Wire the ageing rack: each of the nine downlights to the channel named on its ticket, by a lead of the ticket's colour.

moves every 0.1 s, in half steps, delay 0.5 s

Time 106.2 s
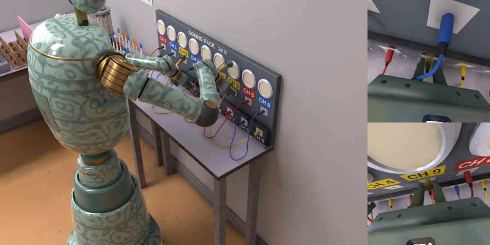C537 R534753631553576538558499419027e502714539 L489778686552577536558499418028e391733687

R464468474501512498500 L480480486
R449462464500512500500 L477476484
R433466452500512500500 L471470482
R420476443500514500500e496502475 L468466480e481502509
R409490448500514500500 L464460474501500498500e481502506
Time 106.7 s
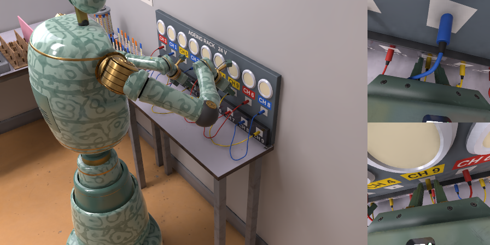C537 R533751630554576537556500417027e502714538 L489777685553577536558499418028e391733687

R405504464500514500500 L463454473e483504503
R411528501500512500500 L463448476
R422548533497512500500 L466446478
R438560559497514500500 L473440483
R450564570500514500500 L475440487
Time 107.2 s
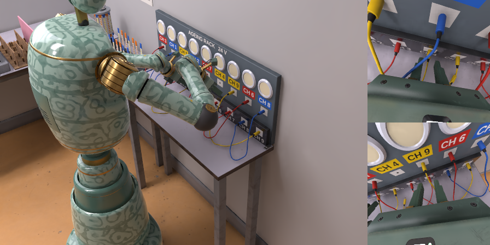C537 R514744618559575530546500411027e500714533 L480769680553577536557499418028e386734689

R458566573500512500500e458536583 L473446507e493494510
R462570574500512500500e460524580 L467456528e480486525
R471574572500512500500e462516574 L463464545e468482534
R478580565502512501500e464512568 L462472549e460480535
R494576557502510501500e473502559 L465478553
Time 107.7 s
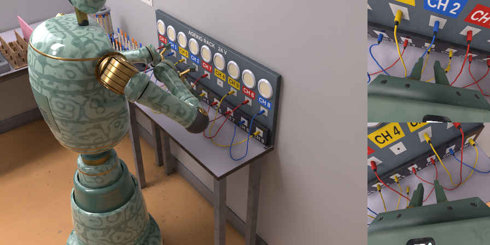C537 R497754625561576523536500407027e494726545 L473756675553576536557499418028e383736688

R506566551502508501500e480494552 L464482558
R508542547 L458486566
R505518545 L456488569501500498500
R501506533 L460488563
R502500518 L470490550
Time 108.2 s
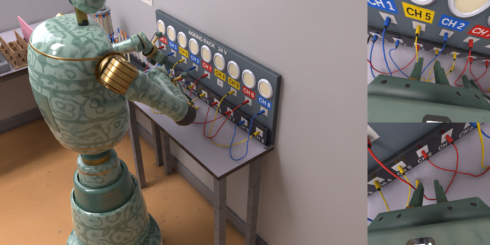C537 R490776644564576516524500403027e481733569 L463745685553577536557499418028e375731696

R501500508 L481494533
L488496521
L493498510
hold
hold
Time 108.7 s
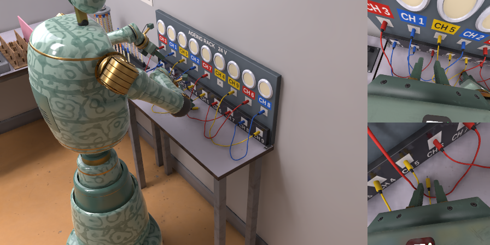C537 R491781654564576515522500402027e478731577 L453742700554576536557499418028e361724704

hold
hold
hold
hold
R507514500500512500500
R516528502500520500500
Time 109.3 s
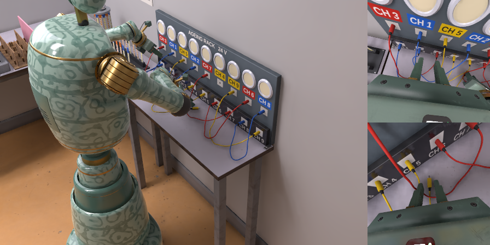C537 R491781655563576515522501403027e478730578 L451742704554576536557499418028e356721706

R515532503500520500500
R512528501500514500500
R506522499500508500500
R503514500
R501508498
R501504498500500500500
hold
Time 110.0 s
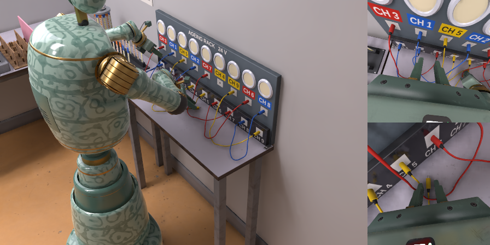C537 R494787655565576507510501400027e474731582 L451742704554576537557499418028e356721706

hold
hold
R504502501499502502500
R508500503500504500500
R511500505500506500500
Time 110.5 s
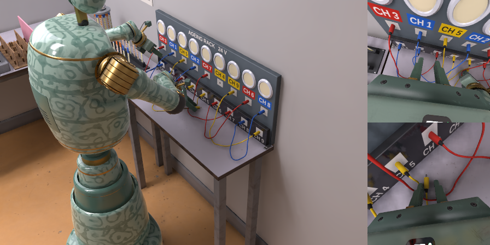C537 R495789655566575506508501400027e473731583 L451742704554576536557499418028e356721706

R511500505
R509500504499502502500
R510500503
hold
R504502501
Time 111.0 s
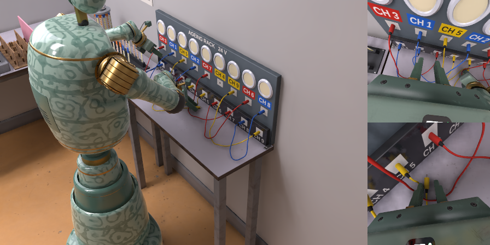C537 R496789656566575505506502400027e472731584 L451742704554576536557499418028e356721706

hold
hold
R504502501500504500473
R508500503500508500500e497490515
R506500502
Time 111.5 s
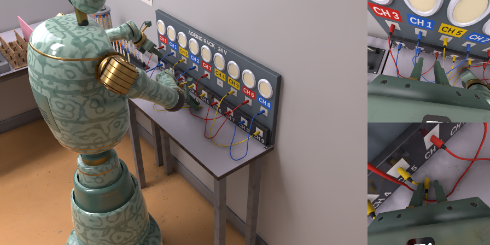C537 R497789657565576504504501400027e472730585 L451742704554576537557499418028e356721706

hold
hold
R502490494498496499500
R504476488498490499500
R507458480500482500500
R508442471500474500500
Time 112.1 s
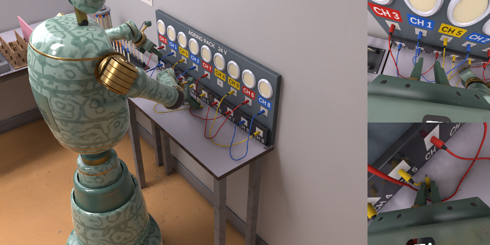C537 R498789657566575502501502400011e472728587 L451742704554576537557499418028e356721706

R512422462501470498500e564488430
R517406456500472497500e567478427
R522402455498472499500e563470429
R526408460498472499500e558464433
R538416471498470499500e556454442
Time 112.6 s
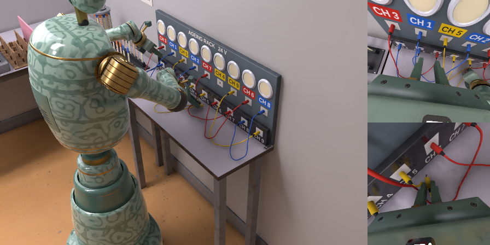C537 R499783654565576508510501401011e479729579 L451742704554576536557499418028e356721706

R548430485500470500500e550450450
R547458504499470502500e538456463
R542484517500472500500e523466477
R527498517501480498500
R515500510501488498500
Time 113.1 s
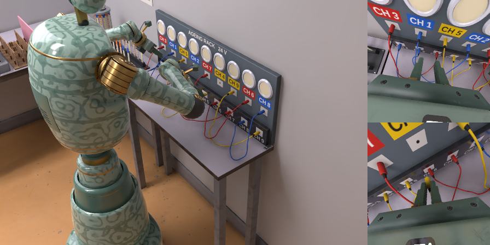C537 R503762645562575523534501406011e492723564 L451742704554576536557499418028e356721706

R505500503500494500500
hold
R500500500
hold
hold
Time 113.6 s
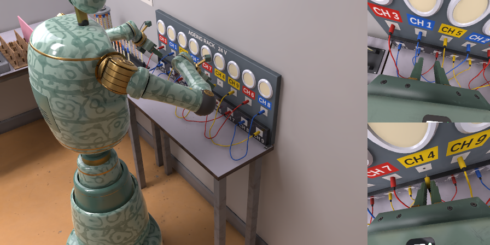C537 R514753646555575538556500417011e501714555 L451742704554576537557499418028e356721706

hold
R505498503499500502500
R509498509498500503500
R512498511
R511500508499500502500
R510500507
R511498508
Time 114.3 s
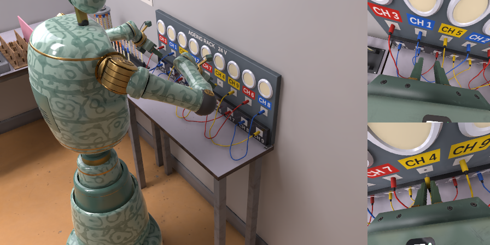C537 R515753646554575538558500418011e501713555 L451742704554576536557499418028e356721706

R513498509
R516498512
R518498513
R521498515
R520500514
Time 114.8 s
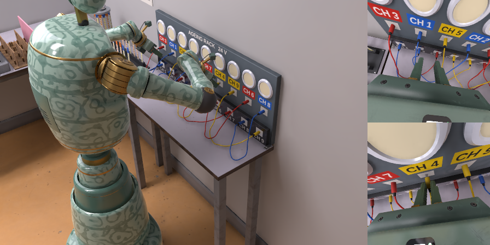C537 R517753648553576537557500418011e501712557 L451742704554576537557499418028e356721706

hold
hold
hold
R508500503501500498500
R500498500
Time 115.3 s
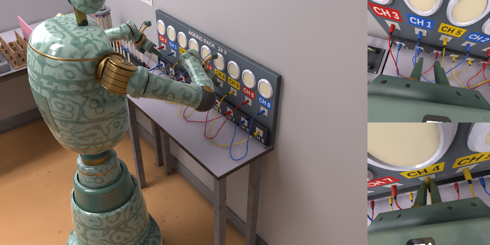C537 R519753650552578536558500418011e501712558 L451741703554576537557499418028e356721706

R498498499501500498500
R498498499500500500517
hold
hold
R500500500
R498498499
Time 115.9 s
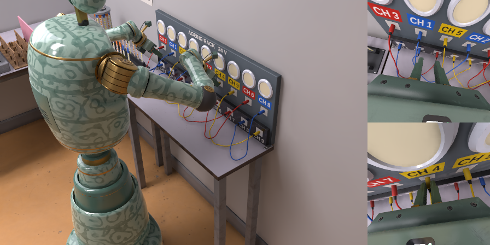C537 R519753650552578536558500418011e501712558 L451742704554576536557499418028e356721706

R490490493501500498500
R484478484
R480468466e511488471
R481464447501498498500e515484454
R492470428e516484433
R504478415e512484418
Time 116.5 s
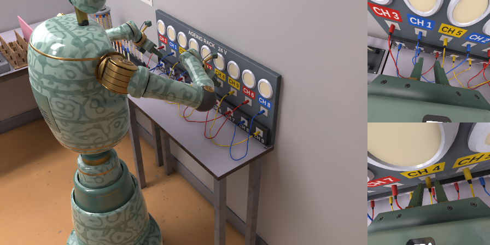C537 R519752649552578536557500418028e501712559 L451742704554576536557499418028e356721706

R513484409e506482409
R516488408501500498500e501478405
R518490410
R518490412
R518492427
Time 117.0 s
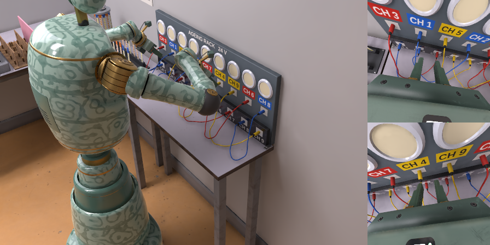C537 R515745637552576538558500419028e504709549 L451742704554576536557499418028e356721706

R513494443501502498500
R508496461
R505498476
R504498488
R501498496
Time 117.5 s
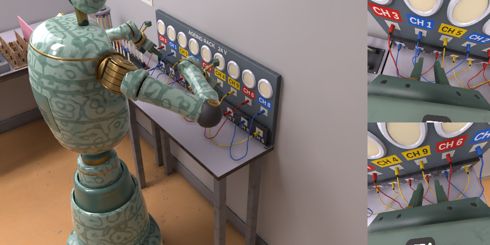C537 R520742612553576538558500419028e503702520 L451742704554576536557499418028e356721706

hold
hold
hold
hold
hold
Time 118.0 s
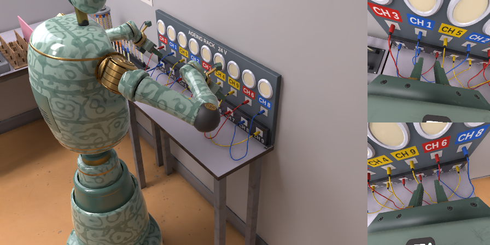C537 R521741606554575538558500419028e502700514 L451742704554576536557499418028e356721706

hold
hold
hold
hold
hold
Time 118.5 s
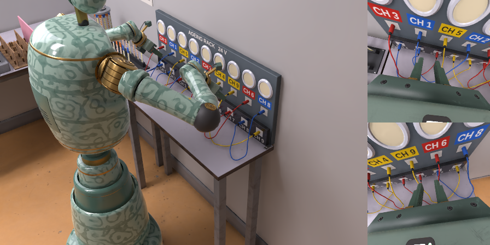C537 R521741606554575538558500418028e502700514 L451742704554576536557499418028e356721706

hold
hold
hold
hold
hold
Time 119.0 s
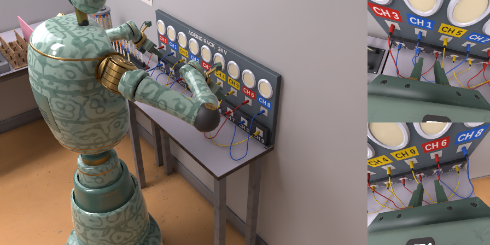C537 R521741606554575538558500418028e502700514 L451742704554576536557499418028e356721706

done
